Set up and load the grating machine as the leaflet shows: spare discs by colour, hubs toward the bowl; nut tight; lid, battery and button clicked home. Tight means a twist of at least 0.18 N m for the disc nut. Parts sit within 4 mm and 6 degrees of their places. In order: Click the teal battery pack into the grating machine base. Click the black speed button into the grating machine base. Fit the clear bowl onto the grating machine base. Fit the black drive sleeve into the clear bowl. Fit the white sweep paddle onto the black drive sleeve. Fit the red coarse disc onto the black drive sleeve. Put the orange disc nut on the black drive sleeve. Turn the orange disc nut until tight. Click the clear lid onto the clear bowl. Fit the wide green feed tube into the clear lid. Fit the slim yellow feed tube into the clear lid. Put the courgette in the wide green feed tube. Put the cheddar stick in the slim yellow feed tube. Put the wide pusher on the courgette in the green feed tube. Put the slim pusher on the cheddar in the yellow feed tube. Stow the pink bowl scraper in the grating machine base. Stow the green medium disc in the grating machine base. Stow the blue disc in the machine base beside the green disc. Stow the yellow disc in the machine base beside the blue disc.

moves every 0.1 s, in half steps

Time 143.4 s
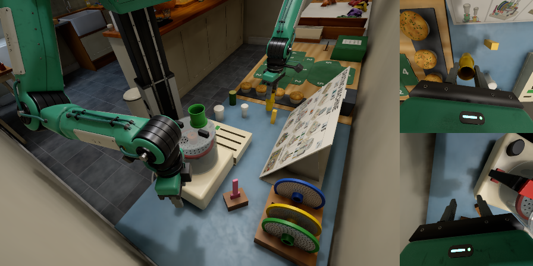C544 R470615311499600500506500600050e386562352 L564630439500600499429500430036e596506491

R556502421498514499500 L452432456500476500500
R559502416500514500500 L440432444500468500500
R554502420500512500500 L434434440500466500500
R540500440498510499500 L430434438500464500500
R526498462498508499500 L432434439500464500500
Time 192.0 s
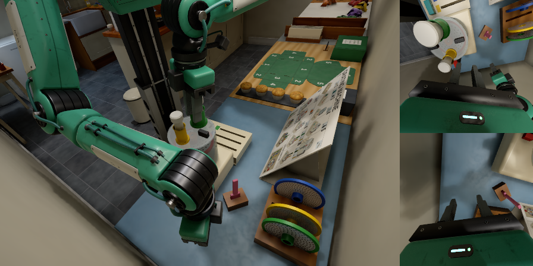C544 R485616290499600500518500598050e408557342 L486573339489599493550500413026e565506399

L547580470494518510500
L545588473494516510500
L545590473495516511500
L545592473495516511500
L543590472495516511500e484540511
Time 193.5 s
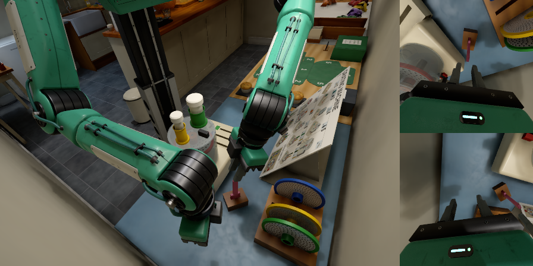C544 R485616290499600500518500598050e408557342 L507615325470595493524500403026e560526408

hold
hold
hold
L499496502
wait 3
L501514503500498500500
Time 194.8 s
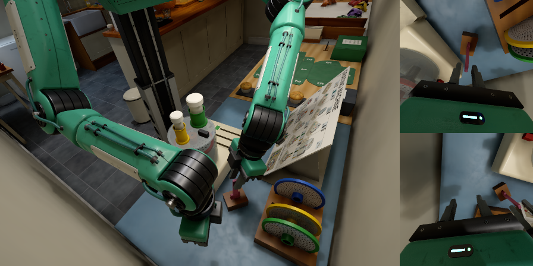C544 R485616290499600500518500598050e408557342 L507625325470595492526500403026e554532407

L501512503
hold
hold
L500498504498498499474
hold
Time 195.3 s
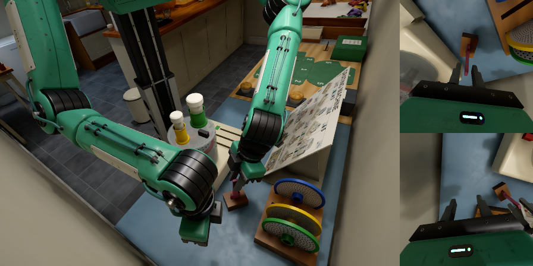C544 R485616290499600500518500598050e408557342 L507627325470595492526500404018e553533407

L499498502500500500500
hold
L499494502e498492492
L501472503
L501446503
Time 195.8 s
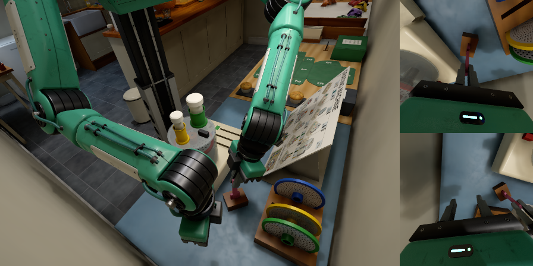C544 R484616290499600500518500598050e408557342 L507625325470595492526500404007e555531407

L500422507
L503412514500498500500
L504422531500494500500
L508444552500490500500e554472534
L510462579502484501500e562478552
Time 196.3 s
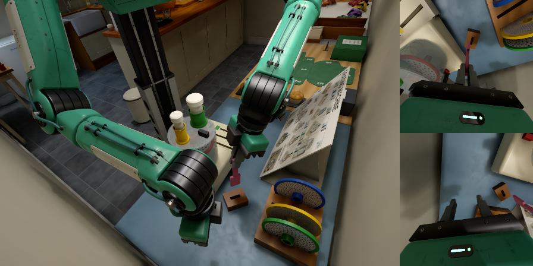C544 R484616290499600500518500598050e408557342 L508607330471595490531499405007e568522412

L510468598502478501500
L504476611500476500500
L502478612500476500500
L494484612502476501500
L490492611502474501500
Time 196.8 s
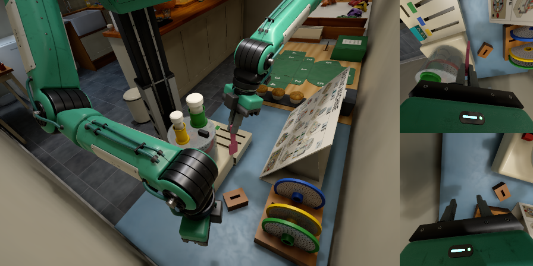C544 R485616290499600500518500598050e408557342 L509600357474595484550499413007e583520432

L482502609500474500500
L479508607500476500500
L472516607500476500500
L468522605500476500500e499532570
L463524602500476500500
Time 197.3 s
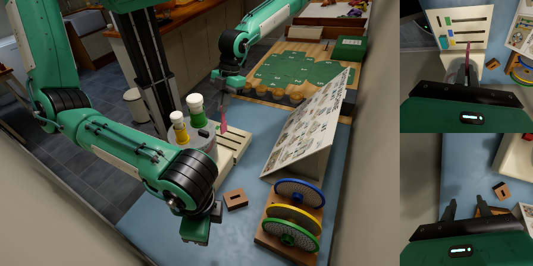C544 R485616290499600500518500598050e408556342 L503603385478595478569499427007e586528453

L459526597502476501500
L455526592502476501500
L456526583500480500500
L465524561500486500500
L478520540500490500500
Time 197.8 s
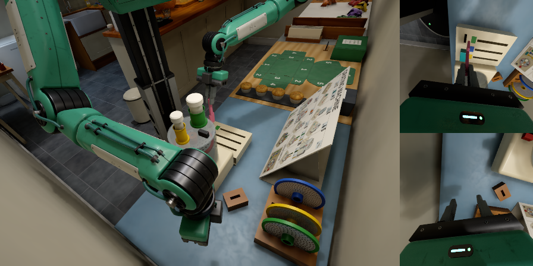C544 R485616290499600500518500598050e408556342 L493610408482595475581500441007e580539469

L488512519
L496504507
hold
hold
L501502498503500502500
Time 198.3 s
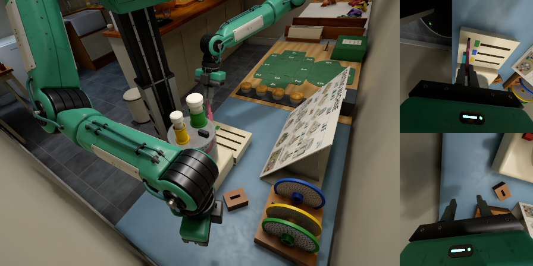C544 R485616290499600500518500598050e408556342 L491612410482595475582500443007e578540471

L503504495509500505500
L505508491513500506500e511488471
L505510491515500507500
L504512493513500506500
L502512497509500505500
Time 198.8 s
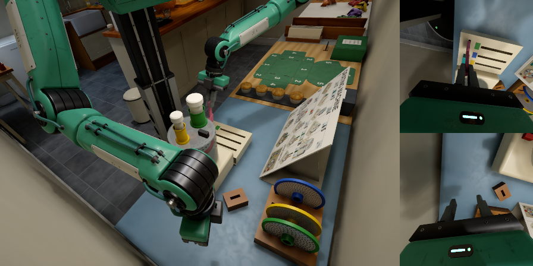C544 R485616290499600500518500598050e408557342 L493614408477596485582510444007e580538466

L500512500
L499510502
L500506500
L504502498
L503500495
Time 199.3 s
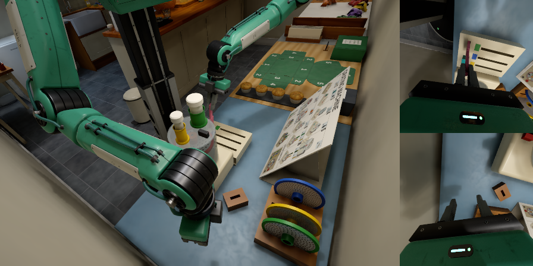C544 R485616290499600500518500598050e408557342 L493617407476596486582512444007e580538466

L501500494
L499500494
L499502494
L497504498495500497500
L495506504491500495500
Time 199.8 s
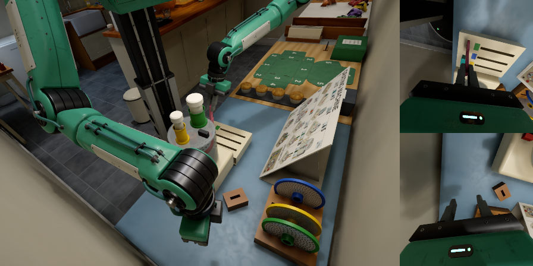C544 R485616290499600500518500598050e408557342 L493618406476596487582513444007e580539465

L493510512485500493500
L489510517482500491500
L492506514487500494500
L496502507495500497500
hold
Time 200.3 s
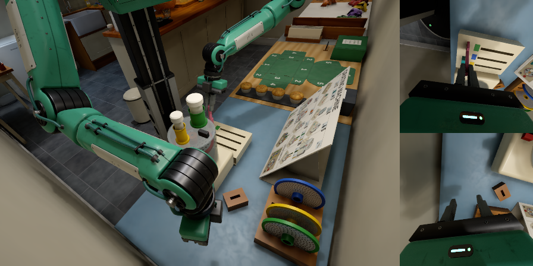C544 R485616290499600500518500598050e408557342 L492620409481595477582502443007e577542470

hold
hold
hold
L498512503498500499500
L497524505497500498500
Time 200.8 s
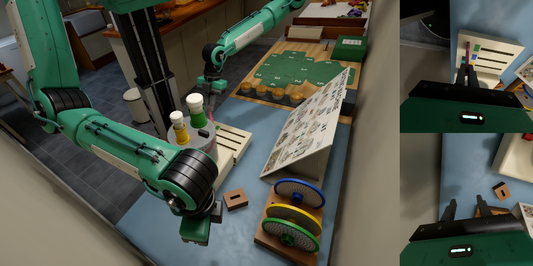C544 R485616290499600500518500598050e408557342 L492621409482596477582502443007e577542470

L497526505497500498500
L497522505497500498500
L497512505
L498504503500500500519
hold
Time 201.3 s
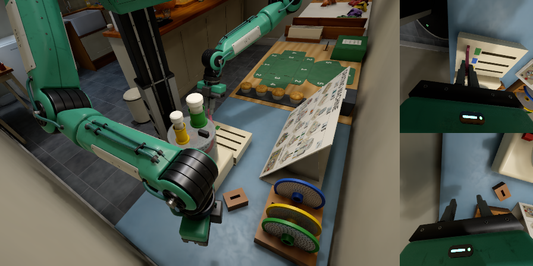C544 R485616290499600500518500598050e408557342 L492625410483595475582500443013e575544472

hold
hold
R502498501 L499494502
R521496504499504497500 L499482502
R545496504499510494500 L499466502e511486493
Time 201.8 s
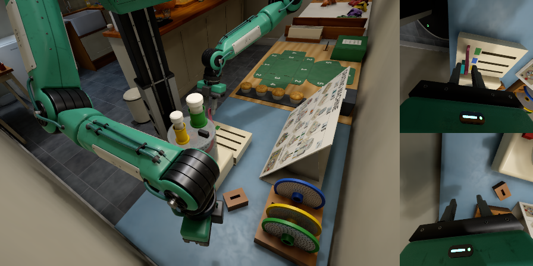C544 R486616290500600500519500598050e409556342 L491624410483595475582500443026e575544472

R570494505498514492500 L499454502e514484492
R588492505497518489474 L499450502e515484495
R599492507496520488500 L499458502
R601492508496520488500 L499470502
R601492508496520488500 L499484502
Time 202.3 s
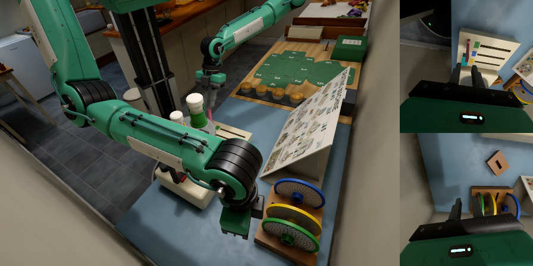C544 R509615291508600497534500594024e427554344 L492613410483595475582500443026e578540471

R598490504496520488500 L497494501
R591492505495518490500
R581496505495516490500
R561502505495514492500
R538504503496510495500
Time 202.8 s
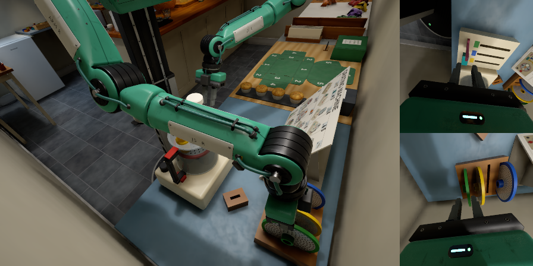C544 R532615292516598491549500587024e445547347 L492613410483595475582500443026e578540471

R516502501
hold
R497498501501500498500
hold
hold
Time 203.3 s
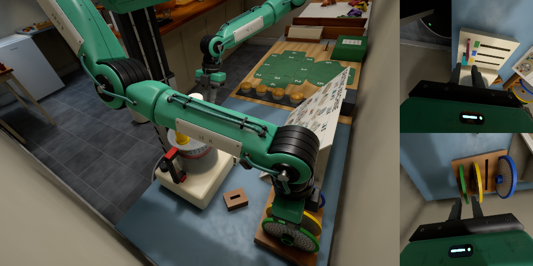C544 R535615292517598490551500586024e448546347 L492613410483595475582500443026e578540471

hold
hold
R494498501 L497500501
R493498500 L496500500
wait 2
R497496501
hold
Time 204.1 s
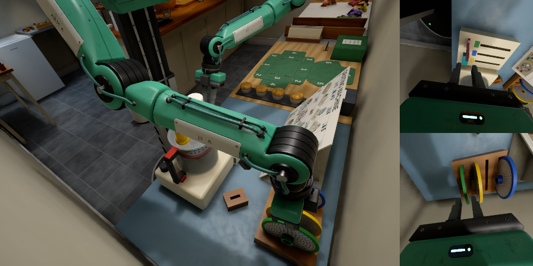C544 R535615292517598490551500586024e447546347 L491613410483595475582500443026e578540471

R497506501
R496522500
R496536500
R497544501
R498542503
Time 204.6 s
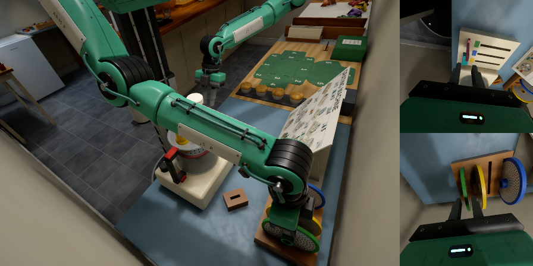C544 R534624292517598490550500586024e449545347 L491613410483595475582500443026e578540471

R498532503
R496518500
R496506500
hold
hold
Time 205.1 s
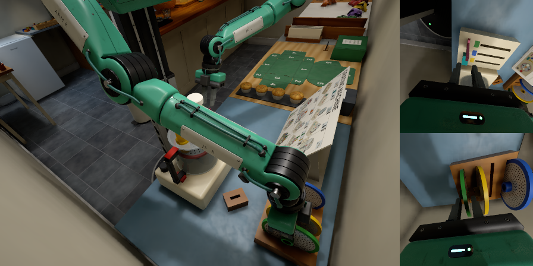C544 R534627292517598490551500586024e452544348 L491613410483595475582500443026e578540471

R496498502500500500476
hold
hold
hold
R497484501 L509496494500496500500
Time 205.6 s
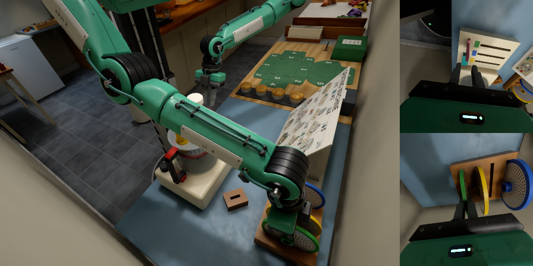C544 R534627292517598490551500586008e452544348 L492613410483595475582500443026e578540471

R497458501 L527488484501490498500
R499426502 L548480471505484496500
R497402501 L566476461505476496500
R496392507 L579472452508472495500e528466489
R492388516498500499500 L583470450508470495500e528464485
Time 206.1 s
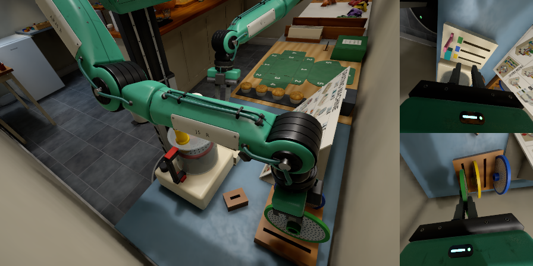C544 R534606293517598490551500586008e445547347 L508607400490597477592500460026e583535470

R491396534498500496500 L584468448508470495500e526464485
R486408553498500496500 L584468448508470498500e522466488
R480432570497502493500 L583470450508468498500e520468487
R477460587495502492500 L582470452508468498500
R473482601495502490500 L583468450508470498500
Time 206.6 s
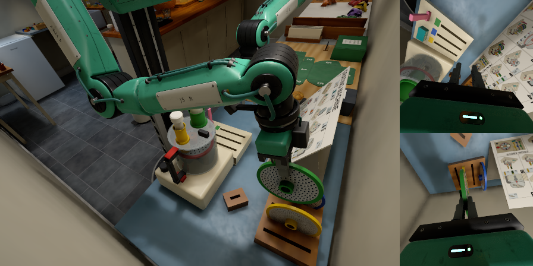C544 R530588310522596485551501586008e436555352 L531600387497598483599501488026e589526467

R472496607495502490500 L583468450508470498500
R470502609495502490500 L583468450508470498500
R472502610495502490500 L583470450510470499500
R470502609495502490500 L581468449509470501500
R470502609495502490500 L581468449509470501500e508478468
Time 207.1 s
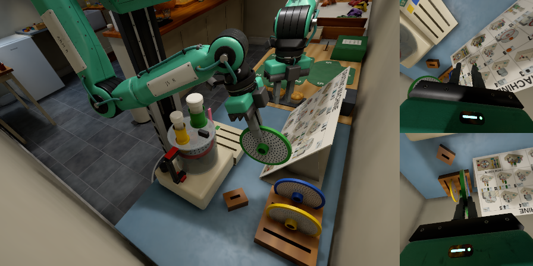C544 R523588338531593480553501585008e423567369 L553592373501600491599501515026e591521462

R470504609493502489500 L582468452509470501500e506478464
R472508610493502489500 L581468449507470500500e504480463
R472516607495502490500 L577470451507470500500
R471524604495502490500 L571472454506472501500
R472532603494502491500 L558474463506478501500
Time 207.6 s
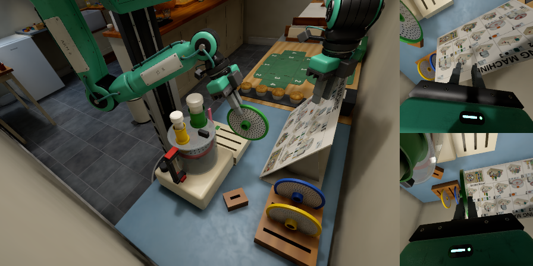C544 R516593366539588473555501583008e409574388 L574585360500600498591500541026e592516453

R472538603494502491500 L542480474504484500500
R472546598494502491500e446504554 L523488486503490499500
R474556592495500490500 L508494495
R475562586496500491500
R477562580497502493500
